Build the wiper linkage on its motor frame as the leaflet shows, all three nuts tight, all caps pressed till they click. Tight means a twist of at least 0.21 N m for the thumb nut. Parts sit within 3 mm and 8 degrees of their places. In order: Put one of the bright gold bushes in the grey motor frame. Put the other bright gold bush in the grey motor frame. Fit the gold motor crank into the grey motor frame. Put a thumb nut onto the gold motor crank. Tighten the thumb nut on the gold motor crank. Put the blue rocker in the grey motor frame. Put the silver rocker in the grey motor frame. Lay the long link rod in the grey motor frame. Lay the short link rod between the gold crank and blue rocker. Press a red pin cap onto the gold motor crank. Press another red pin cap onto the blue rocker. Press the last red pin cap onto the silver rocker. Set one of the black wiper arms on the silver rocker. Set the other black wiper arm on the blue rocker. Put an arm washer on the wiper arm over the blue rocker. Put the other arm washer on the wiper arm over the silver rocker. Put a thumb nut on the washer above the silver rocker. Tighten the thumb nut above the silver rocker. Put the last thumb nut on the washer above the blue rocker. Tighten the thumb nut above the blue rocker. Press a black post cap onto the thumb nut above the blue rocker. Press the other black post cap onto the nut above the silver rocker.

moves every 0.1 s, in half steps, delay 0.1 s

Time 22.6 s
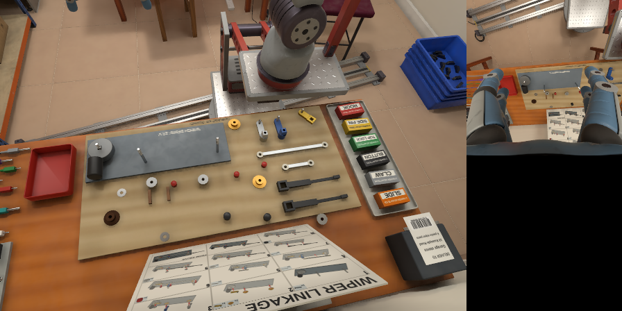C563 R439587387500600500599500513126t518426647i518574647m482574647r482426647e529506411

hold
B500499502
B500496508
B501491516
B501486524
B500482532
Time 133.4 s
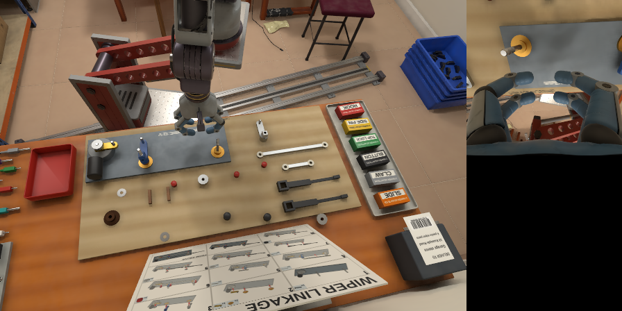C563 R487658355499600500402498483029t518478630i518523631m482522630r482477630e491516408

R619508531
R619508531500498497500
R618508530
R604508527
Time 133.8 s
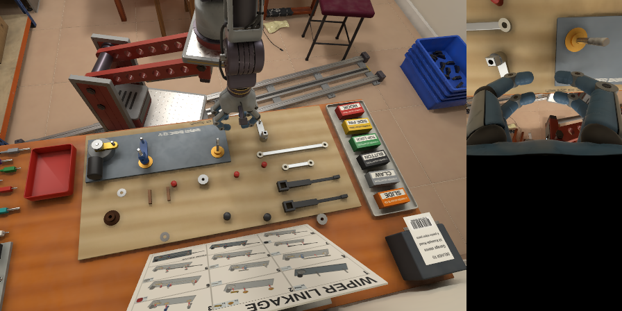C563 R512659361499600500402499481029t518478630i518523631m482522630r482477630e503516410

R584506522
R554502514
R525502504
R506500501
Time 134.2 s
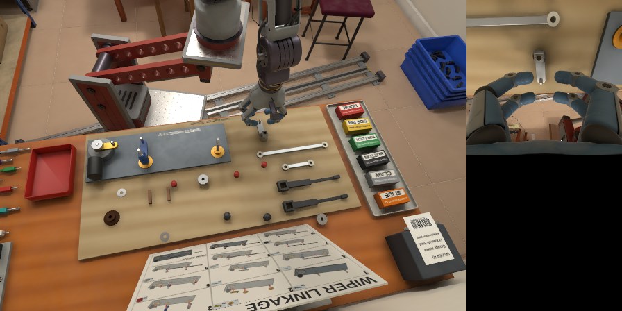C563 R529661366499600500402499481029t518478630i518523631m482522630r482477630e512516411

R500500500500498500500
hold
hold
hold
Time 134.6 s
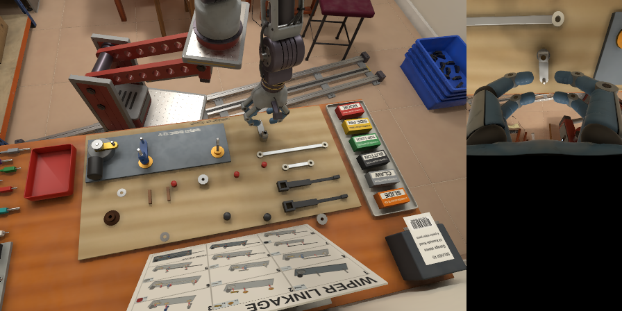C563 R530661366499600500402499480029t518478630i518523631m482522630r482477630e512517411

R500530500
R500558500502502499500
R500572500
R499560498
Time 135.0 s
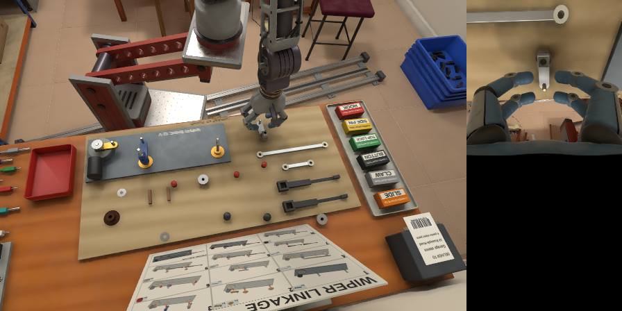C563 R530668366500600500402500481029t518478630i518523631m482522630r482477630e514520406

R500538500
hold
hold
hold
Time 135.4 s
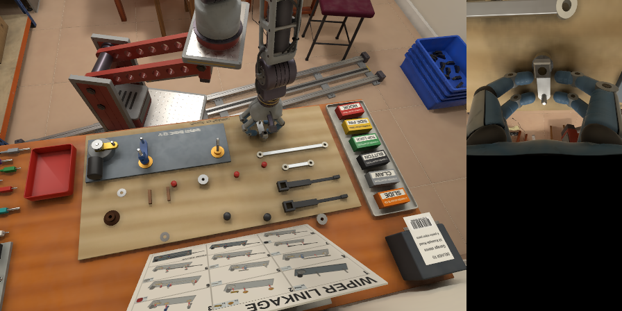C563 R530675366500600500402500481029t518478630i518522630m482522630r482478630e517524399

Rt500503500i500497500m500497500r500503500
Rt500505500i500496500m500495500r500505500
Ri500495500
Ri500496500m500495500r500505500
Rt500502500i500496500m500495500r500505500
Rt500502500i500496500
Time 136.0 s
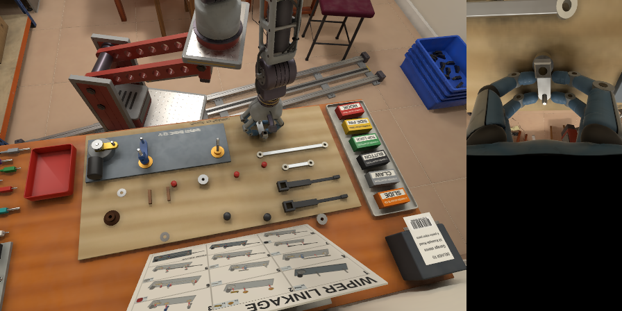C563 R530675366500600500402500481020t518482630i518518630m482517630r482482630e517524399

Rt500498500i500500501m500499500r500500501
Rt500501499i500496498m500496498r500504498
Rt500505497i500491495m500491495r500509495
Rt500508496i500488493m500488493r500513493
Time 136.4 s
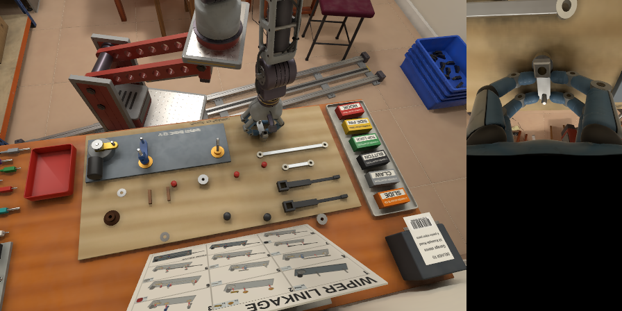C563 R530675366500600500402500481018t518482630i518516630m482516630r482484631e517524400

R500496500i500490495
R500484500t500506497r500512494
R491468497
R472450491
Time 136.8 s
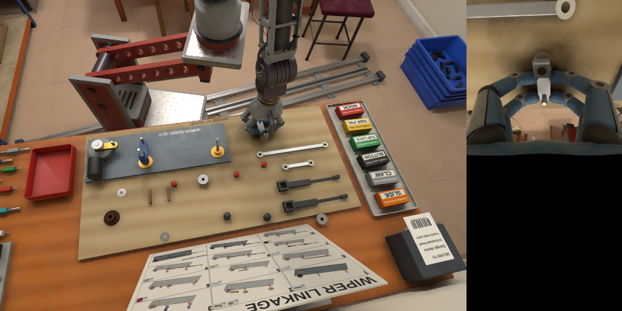C563 R530673366500600500402500481015t518484630i518515629m482515630r482485630e516524400

R444438483
R418434477
R402436471500502500500
R396438470
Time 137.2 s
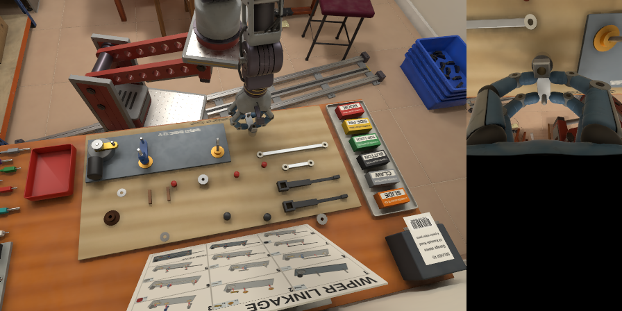C563 R517660362500600500402500481015t518484630i518515629m482515630r482485630e507517408

R406444473
R425456479
R453472484
R480488492
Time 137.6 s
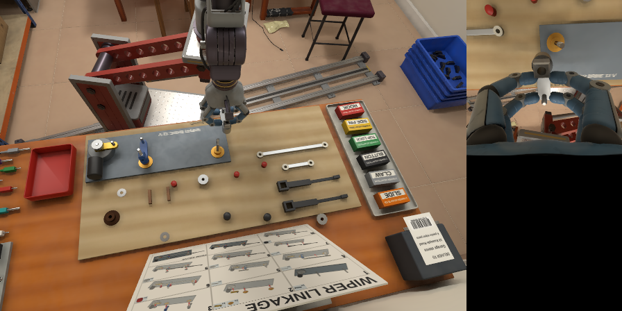C563 R499650357501600500402501482015t518484630i518515629m482515630r482485630e496513415

R494498499
hold
hold
R492504486498502501500
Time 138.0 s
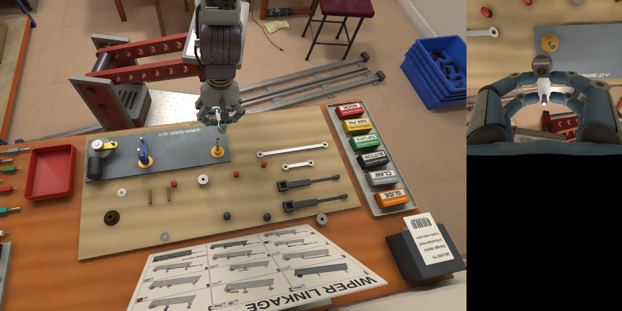C563 R498649357500600500402500482015t518484630i518515629m482515630r482485630e495513416

R483510473
R483514475
R490516485
R495520493
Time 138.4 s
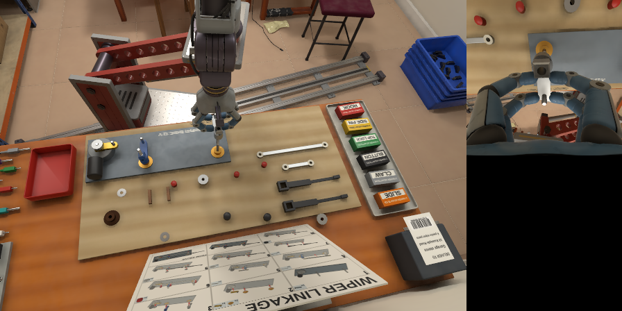C563 R495651353500600500401500483015t518484630i518515629m482515630r482485630e494514413

R498520497
R500512500
hold
hold
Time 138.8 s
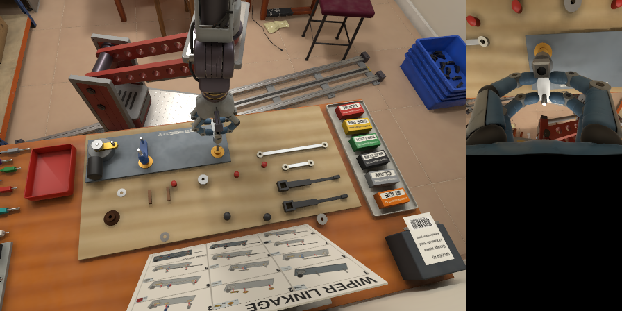C563 R495654352500600500401500483015t518484630i518515629m482515630r482485630e494516409

R500520500
R500542500
R500558500
R500560500
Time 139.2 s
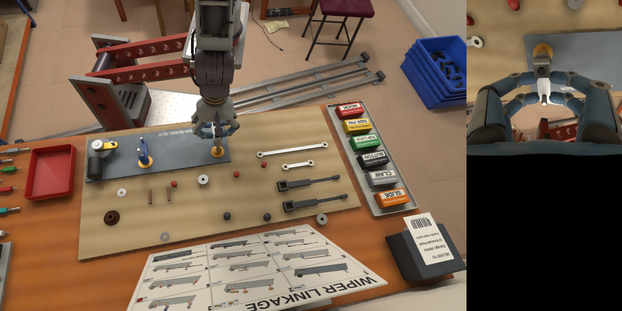C563 R495660352500600500401500483015t518484629i518515629m482515630r482485630e494518406

R500554500
R502544499t500506498i500490496m500490496r500510496
R500520500500502500500t500504500i500494499m500494500r500506499
R500506500t500504500i500495499m500494499r500506499
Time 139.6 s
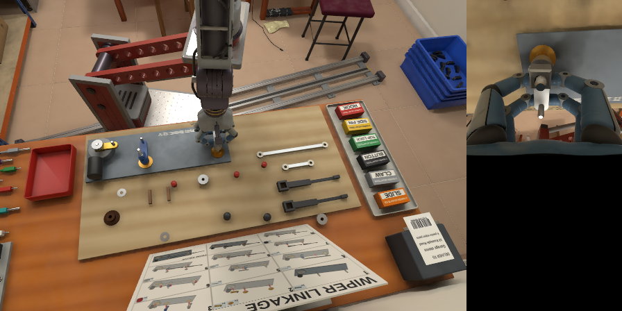C563 R495669352500600500401500483000t518490627i518505625m482506625r482494626e494523397

R500500500500500500500t500504499i500496499m500493498r500507498
R500498500t500505498i500494498m500492497r500509496
Rt500500503i500502505m500501504r500499503
R500500500t500496503i500508504m500506503r500494503
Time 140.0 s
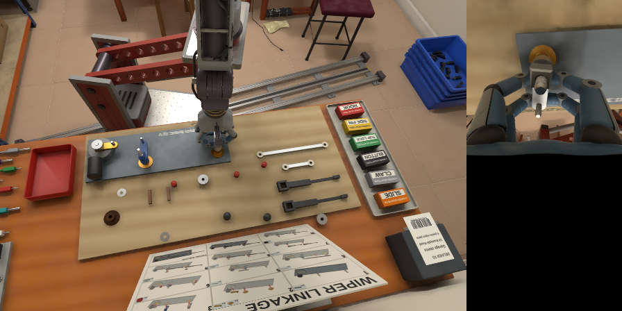C563 R495670352500600500401500483000t518492628i518504627m482506628r482494628e494523396

R500504500t500493502i500511503m500510502r500491502
Rt500490501i500513501m500512501r500489501
R500504500t500489500i500512500m500512500r500488500
R500504500t500489500i500512500m500512500r500487500
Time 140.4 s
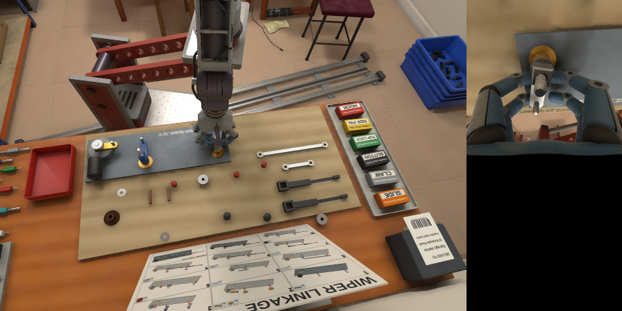C563 R495670352500600500401500483016t518483631i518515630m482516631r482484631e494524396

R500504500t500490501i500511500m500511500r500487499
Rm500507500r500490499
hold
Rt500499499
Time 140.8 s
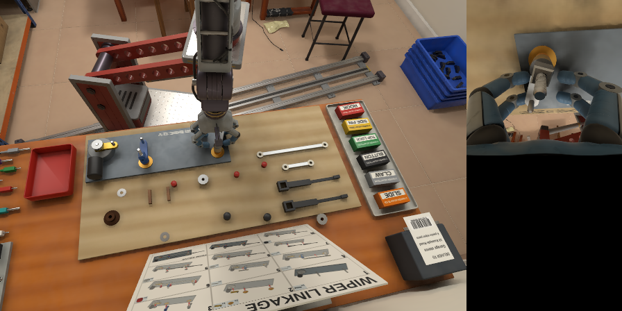C563 R495671352500600500401500483039t518472632i518527631m482527631r482471630e494524396

Rr500501500
Rt500501499
Rr500503500
hold
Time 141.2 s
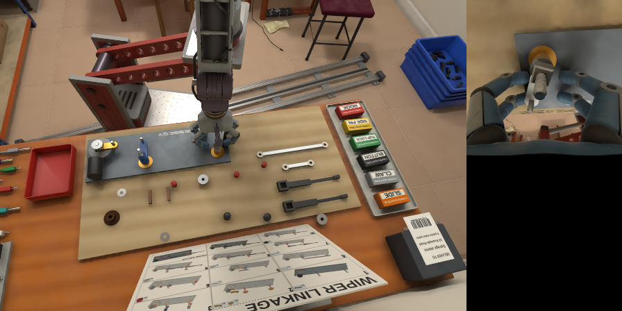C563 R495671352500600500401500483040t518472631i518528631m482528630r482470630e494524396

Rr500502501
hold
Rr500502500
hold
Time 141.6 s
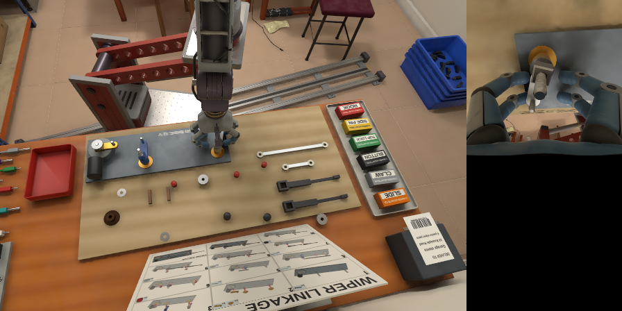C563 R495671352500600500401500483040t518472631i518528631m482528630r482472631e494524396

hold
R502504506
R502508513
R503506518r500499500
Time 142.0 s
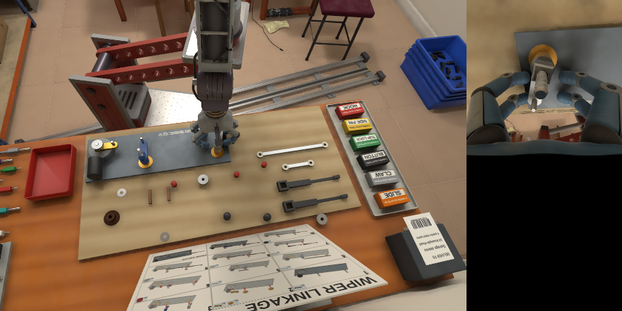C563 R495671353500600500401500483040t518472631i518528631m482528630r482473631e494524396

R503502518500504500500
R508498511500518500500
R514496502500534500500
R515490494500538500500
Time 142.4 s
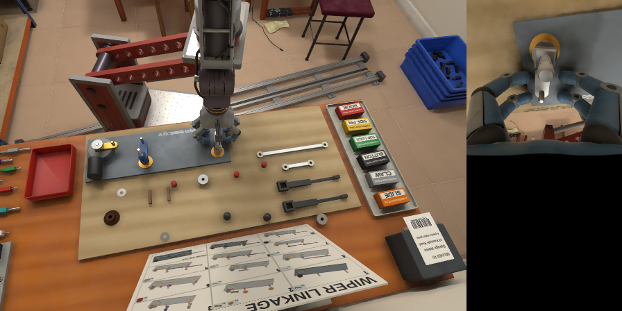C563 R496672356500600500400500492040t518472631i518528631m482528630r482472631e495523396

R511486488500534500500
R506488484500520500500
R501494484
R499498491
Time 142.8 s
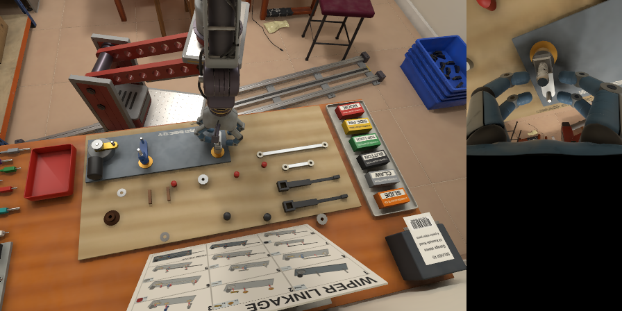C563 R498669353500600500401500512040t518472631i518528631m482528630r482472631e496523397

hold
hold
hold
R497500500500492500500t500503500i500497500m500497500r500504500
R494500499500484500500t500505500i500495500m500495500r500505500
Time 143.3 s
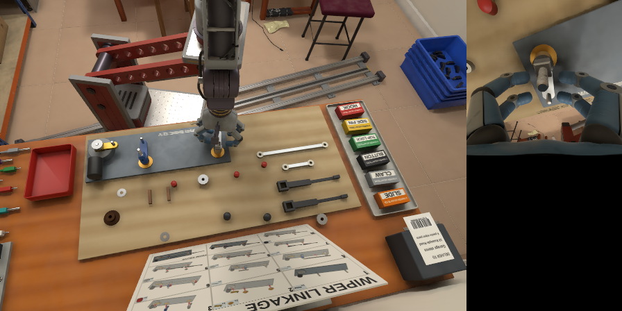C563 R498669352500600500401500511040t518472631i518528631m482528630r482472631e496523397

R494500499500484500500r500505500
R494500499500486500500t500503500i500495500m500495500r500505500
R497500500500490500500t500502500i500495500m500495500r500505500
R497500500t500502500i500495500m500495500r500505500
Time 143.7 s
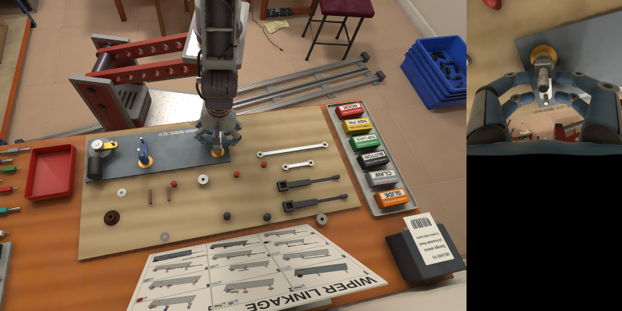C563 R497669352500600500400500501030t518477631i518523630m482523630r482477631e496523397

R498500501500496500500t500503500i500495500m500495500r500505500
R497500500500492500500t500503500i500495500m500495500r500505500
R496500501500488500500t500504500i500495500m500495500r500505500
R493500500500484500500t500504500i500495500m500495500r500502500
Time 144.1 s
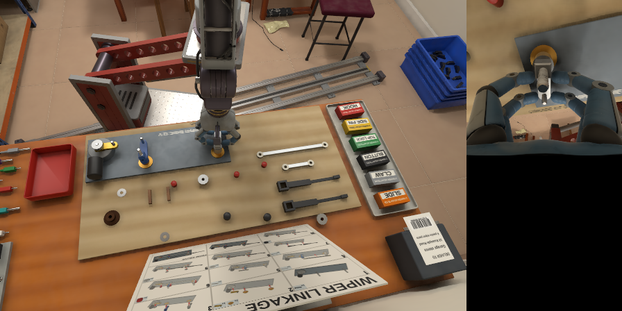C563 R497669352500600500400500496022t518480631i518518631m482517630r482483631e495523397

R493500500500480500500t500504500i500501500m500501500r500500499
R494500499500482500500t500500499i500499499m500499499r500502499
R496502498500488500500t500502498i500494497m500494497r500508497
Rt500505496i500488494m500488494r500512494
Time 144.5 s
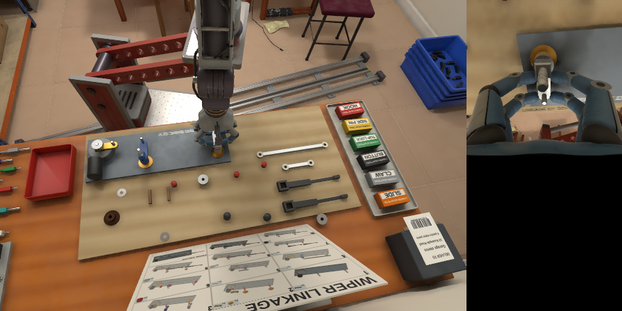C563 R495669352500600500401500484018t518483631i518517631m482516631r482483631e495523397

R500500500t500507496i500486493m500486493r500514493
Rr500513493
Ri500488494
hold
Rt500503498i500494497m500493497r500507497
